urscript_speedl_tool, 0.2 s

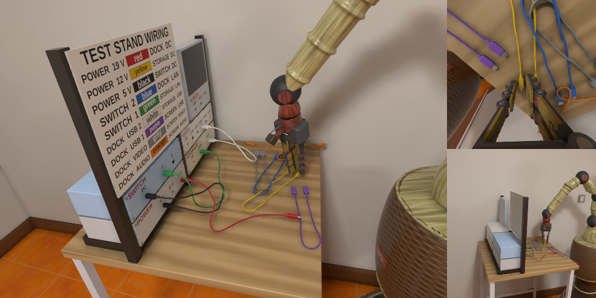R 187 510 766, 17 98 14, -62 -1 79, 20. Base. Camera 549, -5 48 88, 99 10 0

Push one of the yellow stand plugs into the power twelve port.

speedl(in_tool([-0.001, -0.005, 0.018, 0.00, 0.00, 0.00]), a=5)
rq_move(217)
set_base([0.000, 0.000, 0.00])
